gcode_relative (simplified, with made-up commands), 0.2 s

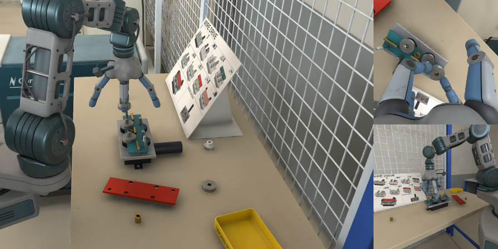R 481 94 132, -1 0 -100, 47 88 -1, 34, tips 0 -25 157, 97 0 156, 0 27 157, -97 0 156. Base. Camera 24 -908 773, 48 69 -54, 84 -54 6

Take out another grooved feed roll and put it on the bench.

G91 G1 X-2.8 Y36.7 Z-4.2 A0.0 B-0.4 C-7.7 S18.9
